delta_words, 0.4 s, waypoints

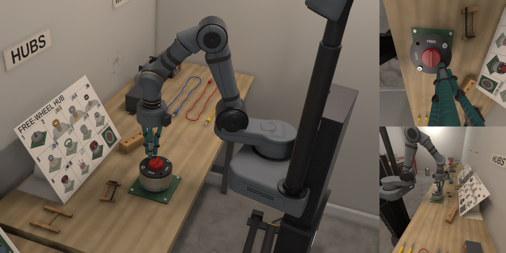R -79 896 1185, 0 100 0, -89 0 -45, 16. Base. Camera 1013, 4 55 84, 100 -7 0

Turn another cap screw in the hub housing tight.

R left 1 down 7 cw 3 close 9 B500500500
